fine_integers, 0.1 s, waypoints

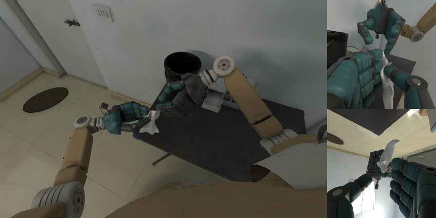R 442 -169 1000, 10 82 -56, -99 11 0, 44, tips 0 -36 180, 43 33 184, 14 33 184, -14 33 184, -43 33 184. L 450 -70 933, -21 -98 5, -96 22 15, 0, tips 0 18 181, 43 -8 184, 14 -8 184, -14 -8 184, -43 -8 184. Camera 88 -28 1488, 55 -20 -81, -35 -94 0
44231,-16892,99991,-15253,17071,8041,4368,0,-3628,18047,4273,3321,18373,1424,3321,18373,-1424,3321,18373,-4273,3321,18373,45029,-6957,93334,10931,-11692,9548,0,0,1808,18092,4273,-766,18432,1424,-773,18434,-1424,-773,18434,-4273,-760,18429

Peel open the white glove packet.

44070,-17464,100361,-16003,17907,7246,4312,0,-3651,18036,4273,3212,18360,1424,3212,18360,-1424,3212,18360,-4273,3212,18360,45036,-6944,93338,10940,-11721,9542,12,0,-1158,16611,4273,532,17854,1424,528,17856,-1424,527,17856,-4273,535,17853
